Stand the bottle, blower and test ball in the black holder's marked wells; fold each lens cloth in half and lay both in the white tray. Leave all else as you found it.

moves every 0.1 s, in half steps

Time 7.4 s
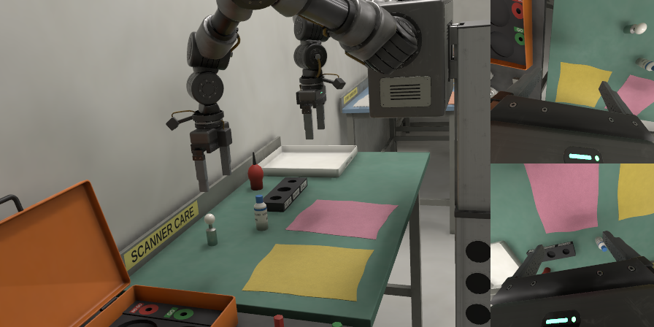C516 R540597645500600500461500408110e537497699 L472599559500600500539500592110e504490522

hold
B498500504
B493500514
B486500529
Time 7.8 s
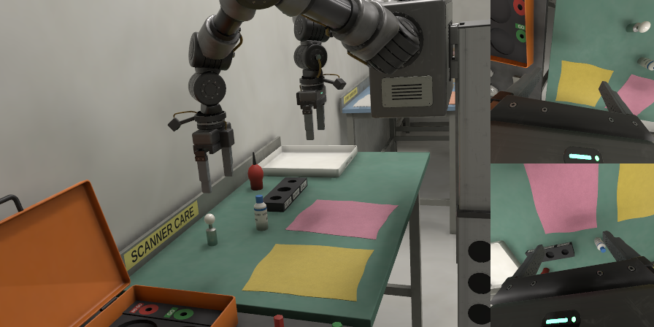C516 R540597643500600500463500407110e537497698 L475599556500600500536500593110e506490520

L505498495 B480499543
L508498492 B474499556
L508498492 B469498566
R505498497 B464498573
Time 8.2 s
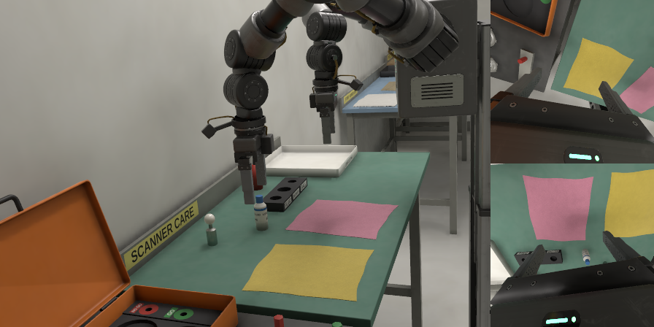C516 R549597626500600500479500402110e537497682 L499599529500600500521500598110e532490502

L504498499 B462497578
B462497578
R502500502 B463497577
B465498571
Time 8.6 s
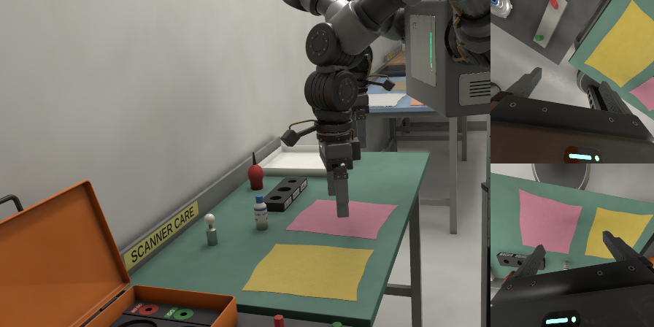C516 R565597607500600500501500400110e540497658 L538599501500600500499500600110e576490482

B468498564
B473498554
L495500505 B479499543
B487499528
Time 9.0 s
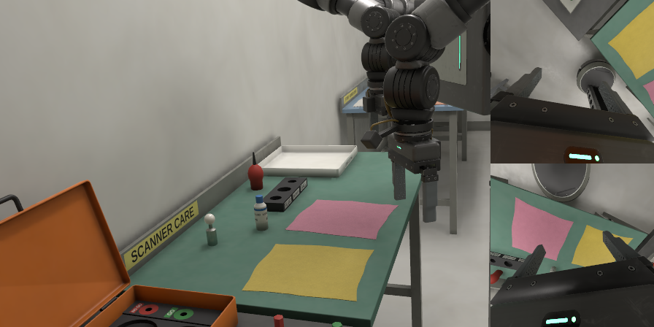C516 R578596597500600500516500401110e546497642 L566599488499600500484500599110e610490474

L491500504 B493500514
R493502505 L491500504
hold
hold
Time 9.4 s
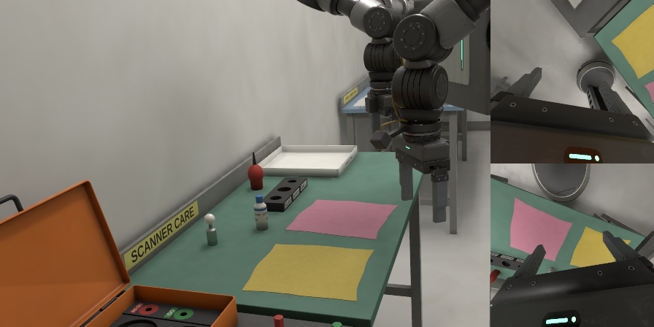C516 R578597596500600500517500401110e547497640 L568599487500600500483500598110e615490473

hold
R504498499
hold
hold
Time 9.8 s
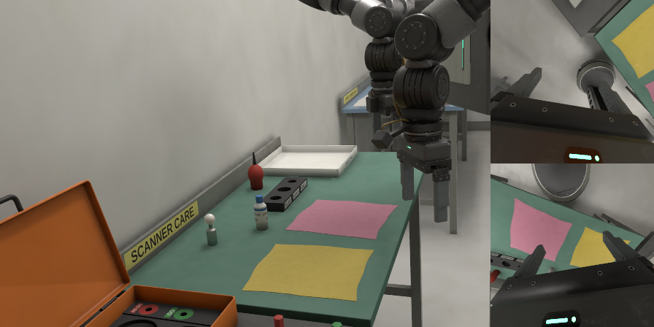C516 R579596596500600500517500401110e547497640 L568599487500600500483500598110e615490473

hold
hold
hold
hold
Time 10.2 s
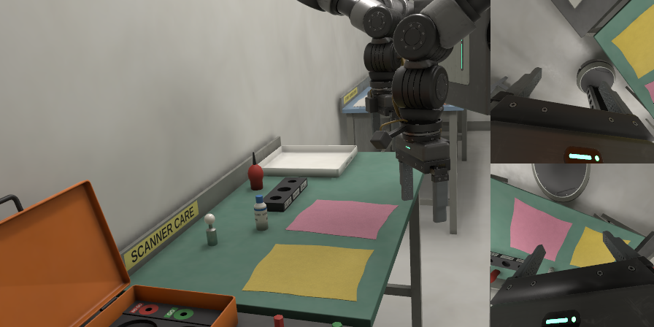C516 R578597596500600500517500401110e547497640 L568599487500600500483500598110e615490473

hold
L501498496
L505496489500498502500
L508492481499496504500
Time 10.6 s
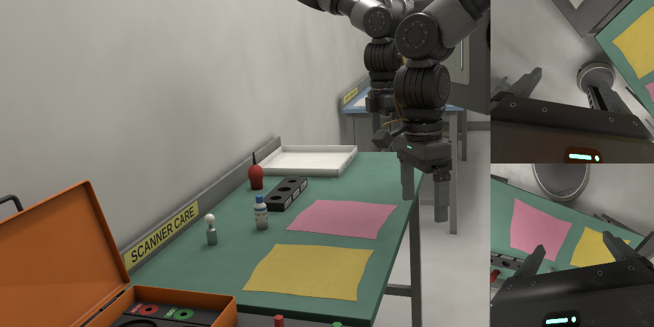C516 R578597596500600500517500401110e547497640 L569598486499600500482500598110e616490473

L514490474497496503500
L517488469497494503500e533494491
L520488464497494505500e539494490
L523490460499492506500e548498486
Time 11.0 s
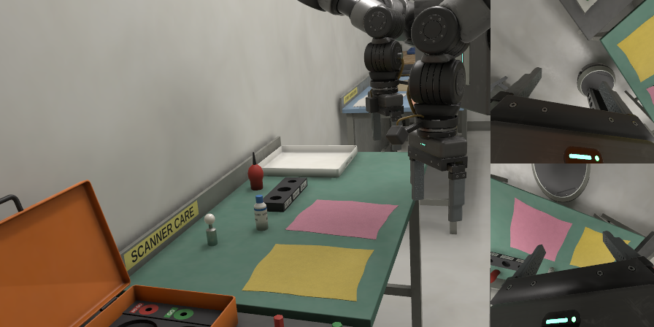C516 R579597596500600500517500401110e547497640 L572596479496600498478501598110e622489471

L526490457498492508500e555502483
L530492455498492508500e559506482
L534494456500492508500e564512481
L537500461500490508500e568518480
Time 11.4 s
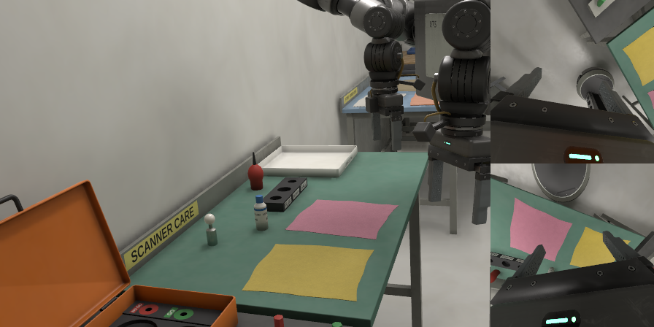C516 R579597596500600500517500401110e547497640 L578595471491600498473499596110e634491467

L539506463502490509500e570526479
L539512470504492509500
L538518478507494508500
L534526487507496508500
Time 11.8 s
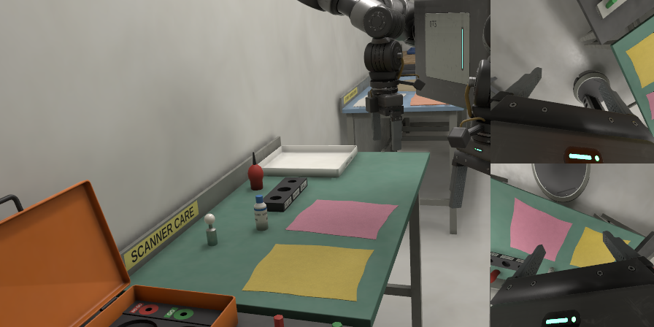C516 R579597596500600500517500401110e547497640 L585598465485599501468494595110e648497463

L529532496507498508500e559556482
L521538507508500510500e555570481
L512544519512502511500e549578482
L504548529512506509500e536578483
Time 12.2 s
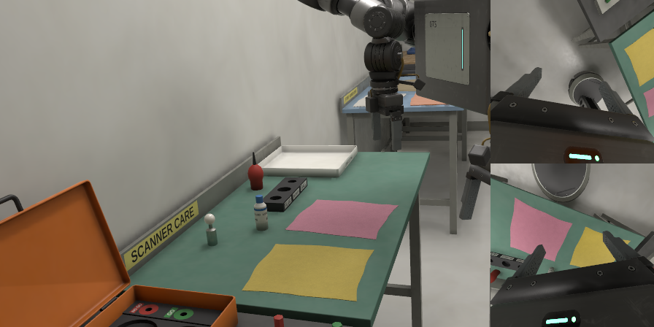C516 R579596596500600500517500401110e547497640 L589605467478597507469486594110e659509460

L495552542512510509500e521582486
L483552551512514509500e509586488
L472550561512518511500e498586489
L462544570512522511500e481582492
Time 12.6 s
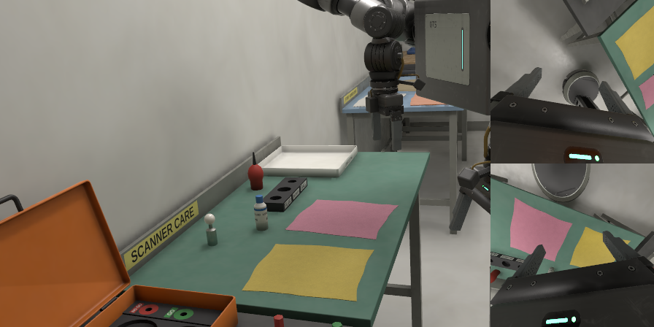C516 R579596596500600500517500401110e547497640 L585615477473595518480476595110e661526457

L454538578510526510500
L447532581508528510500e456574496
L442524586506532511500e441566499
L436514586501534513500e432550501
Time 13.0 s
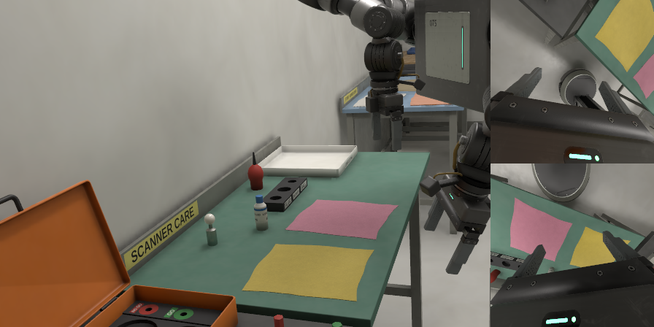C516 R579597596500600500517500401110e547497640 L575621493471592528501471596110e653540456

L438508587499536512500e425542504
L438502585495538511500e416534508
L441502581494542511500e412524511
L444502576490542510500e407510514
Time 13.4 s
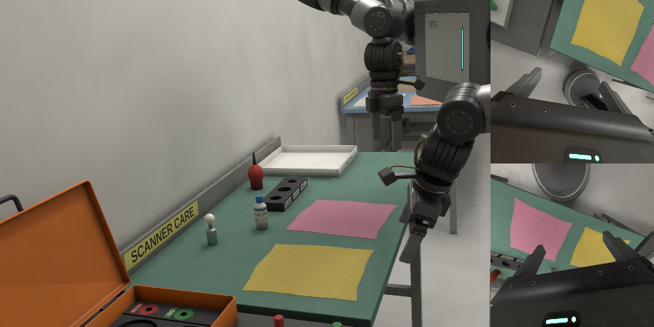C516 R579597596500600500517500401110e547497640 L565622508472590533525474593110e637547458

L448500568486544509500e404498518
L452496559482544508500e403488522
L454492549480542508500e407478525
L458488540478540507500e412466526
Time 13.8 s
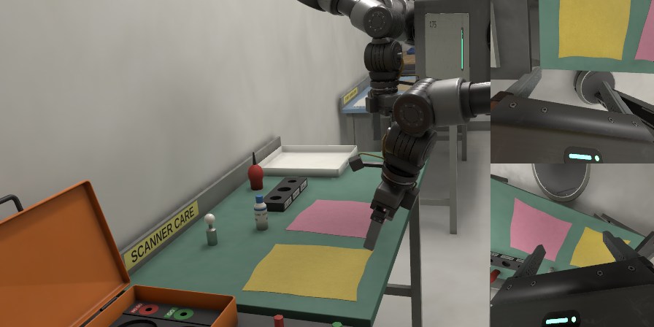C516 R578597596500600500517500401110e547497640 L554622520477593529555488582110e618546462

L461484528476538509500e418458529
L463482519474536509500e426454529
L465482509472534506500e432450530
L469480501472530506500e440450530
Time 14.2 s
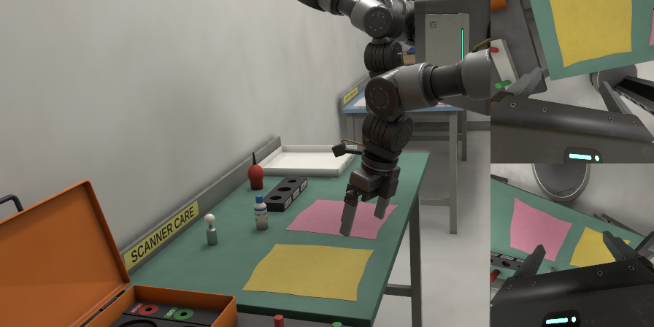C516 R579597596500600500517500401110e547497640 L547618523478596518574505567110e604537468

Re500500498 L470478496472528504500e448450532
L473478492474524505500e457450527
L474478488474522505500e459452530
L478480487479518504500e470454524
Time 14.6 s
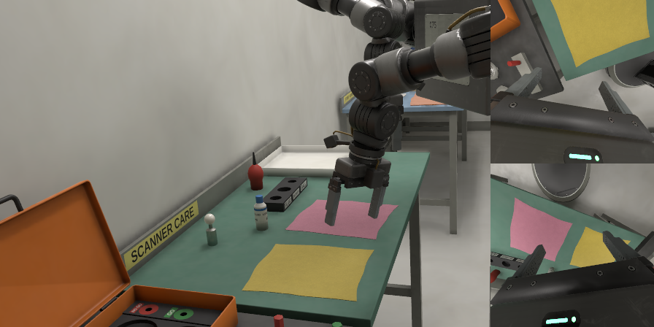C516 R578596596500600500517500401110e547497640 L541614522476597505584518552110e595527473

L481480486481516504500e474462523
L487484487483512502500e482472517
L488484489487510501500e487474513
L492490492489506502500e490482510
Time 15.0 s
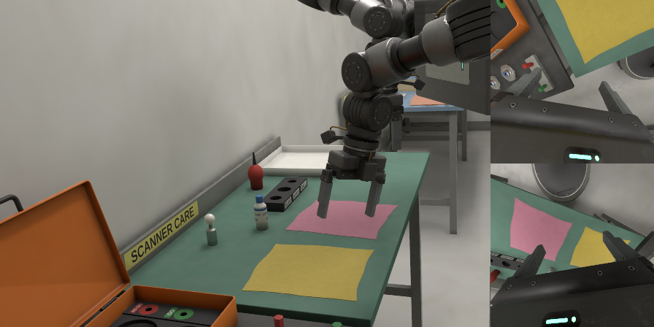C516 R579597596500600500517500401110e547497640 L538611519475597497587524543110e591521477

L493494494e492486508
L498498498
hold
hold
R493504505498508502480
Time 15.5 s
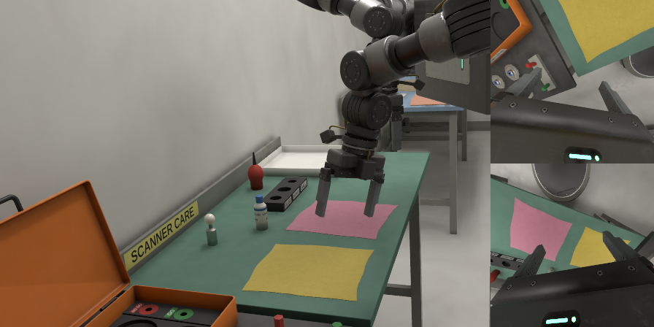C516 R579597596500600500517500401110e547497640 L538611519474597495587525542110e590519478

R484508509497518505460
R468516517494536509500
R456522525491550512473
R444528531489560514500
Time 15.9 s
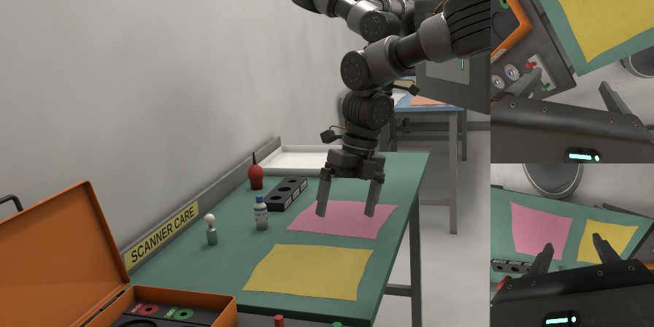C516 R573599599494600497496497400069e545499643 L538611519474597496587525542110e590519478

R439530534486566515500
R437530535482570515500
R437530533481570514500
R437530533479568514500e483522533
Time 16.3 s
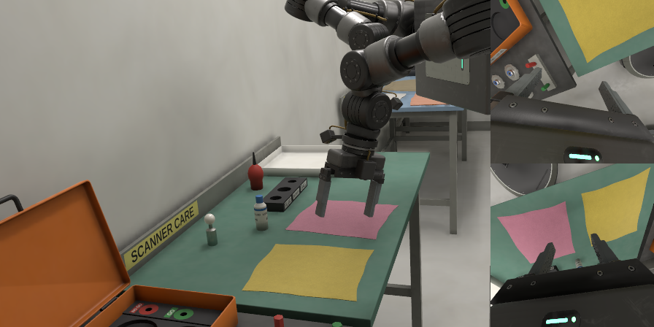C516 R561605605482598491453484413069e540504650 L538611519474597496587525542110e590519478

R437530535479568514500
R439528536475566513500
R437530533473568510500
R437530535469566510500
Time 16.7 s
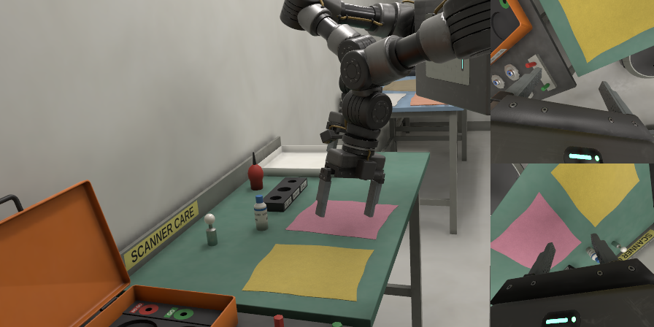C516 R549611612469594487422467446069e537510657 L538611519474597496587525542110e590519478

R437530535467566509500
R437528535465564509500
R437528533463562508500
R437530533461562508500e487544559
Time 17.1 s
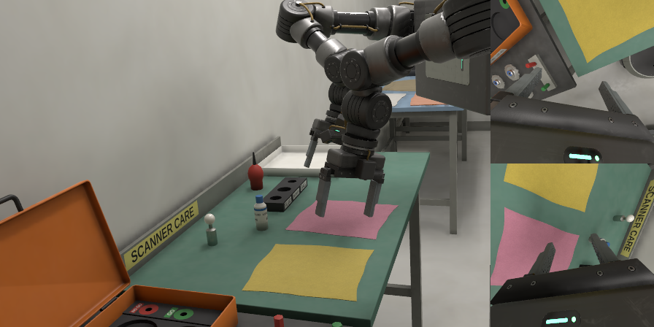C516 R536617619458589482411456493069e533519668 L538610519474597496587525542110e590519478

R437530535459562507500
R437528535458560505500
R439528536456558505500
R439528534454556504500
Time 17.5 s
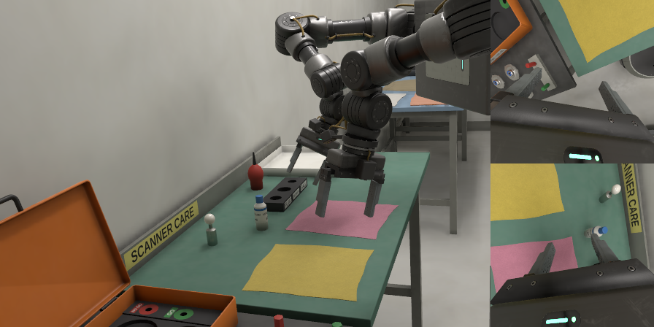C516 R524623625446581478419458541069e531529682 L538611519474597496587525542110e590519478

R439528534452554504500
R439528534449552501500e524572622
R439526534449550501500e532568617
R442524532451546501500e535562602
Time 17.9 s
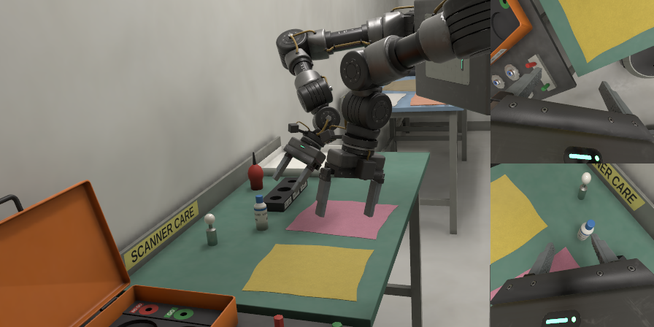C516 R512629632436573474442477578069e535542703 L538610519474597496587525542110e590519478

R448520530454540502500e533552581
R463514520465530502500e525540553
R475508513475520503500e516524530
R487502503
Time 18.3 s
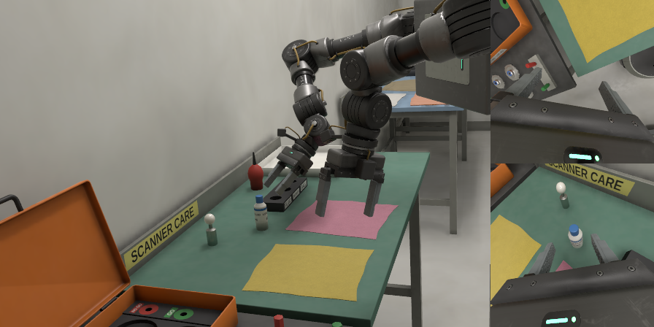C516 R504632637429565473462498593069e540550715 L538611519474597495587525542110e590519478

R494500499494502501500
hold
hold
hold
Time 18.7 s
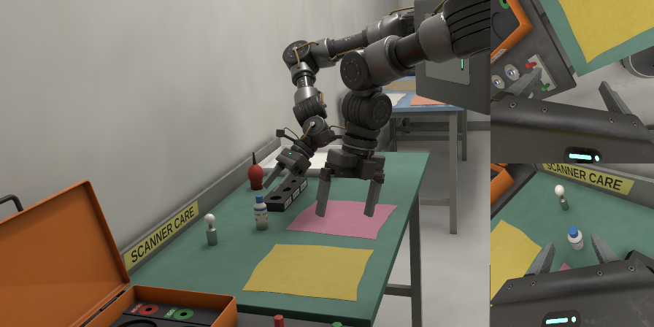C516 R503632637429564472463500593069e540551715 L538611519474597495587525542110e590519478

R498508500
R492518498
R483532494e504530493
R475540491500500502500e508542493
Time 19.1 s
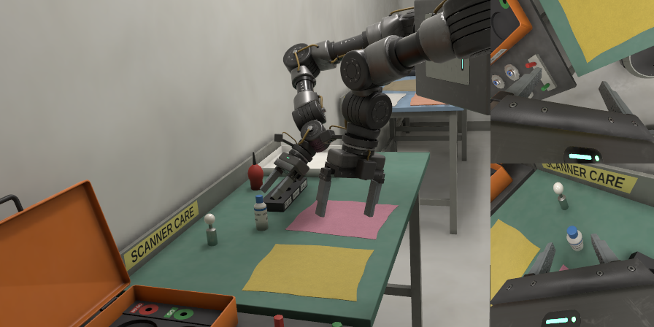C516 R501637636429564472463500593069e540553714 L538611519474597495587525542110e590519478

R470548489e505544485
R466548488
R466544486
R470538487
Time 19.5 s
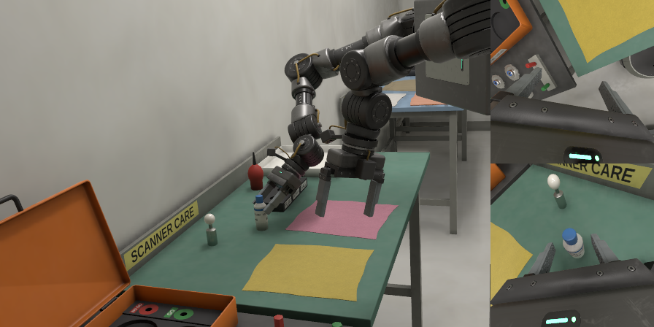C516 R494646634428564472463500593069e541561710 L538610519474597495587525542110e590519478

R477526491
R485516495
R492508498
hold
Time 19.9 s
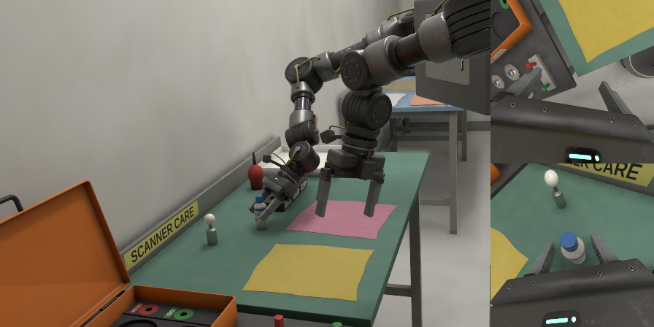C516 R492649633428564471463500593069e541563707 L538610519474597495587525542110e590519478

hold
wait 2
R500500500500500500460
R500500500500500500460
R500500500500500500460
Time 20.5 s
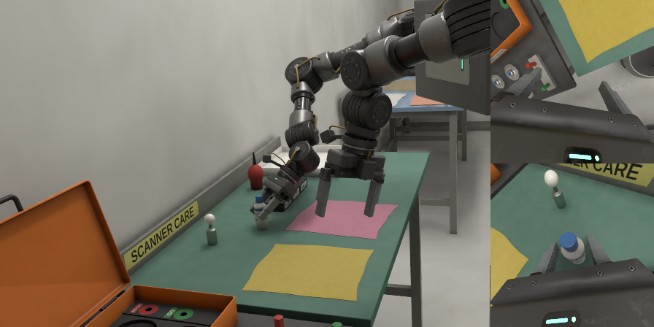C516 R492649633428564471463500593047e541563707 L538611519474597495587525542110e590519478

R500500500500500500460
R500500500500500500460
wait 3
R502492502
R503482507
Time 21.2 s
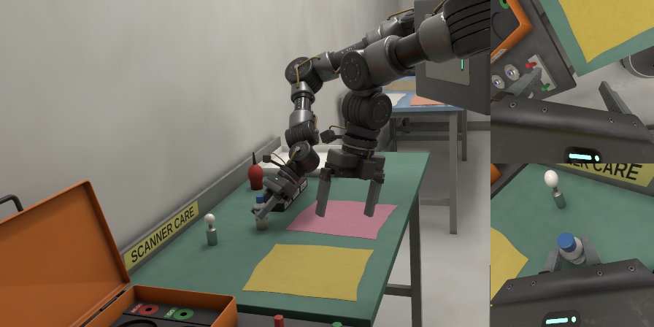C516 R492649633429564471463500593035e541563707 L538611519474597495587525542110e590519478

R505464522500504500500
R510452539500508500500
R514442565500512500500
R519442580500514500500
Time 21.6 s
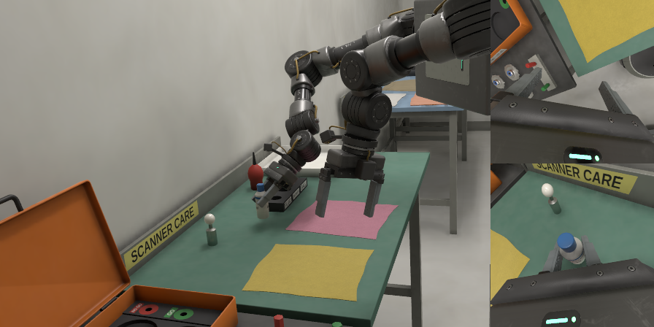C516 R493640640427564475467500594035e542558715 L538611519474597496587525542110e590519478

R525450593502516500500e528462578
R524460597500516500500e533464575
R525476602500516500500
R526492604500516500500
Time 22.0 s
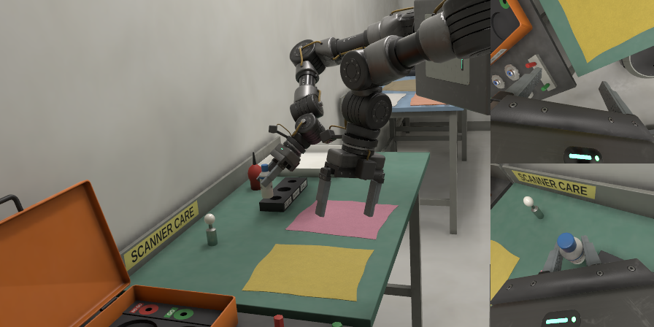C516 R498632659425564482477500597035e548551730 L538610519474597496587525542110e590519478

R526508598500516500500e558512572
R521520589500514500500e556522561
R516528565500510500500
R511532543502506502500
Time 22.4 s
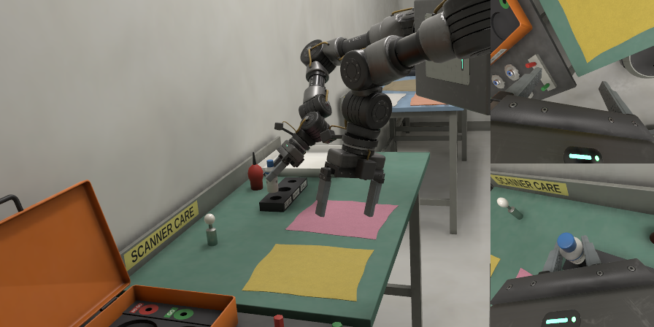C516 R503635676424564490486500599035e558554742 L538610519474597495587525542110e590519478

R504526519500504502500
R501520506500502500500
hold
hold
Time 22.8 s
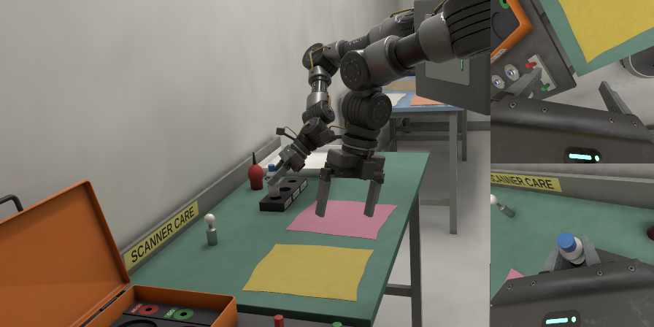C516 R503639678424564491488500599035e559556742 L538611519474597496587525542110e590519478

R502500500
hold
hold
hold
R502500498
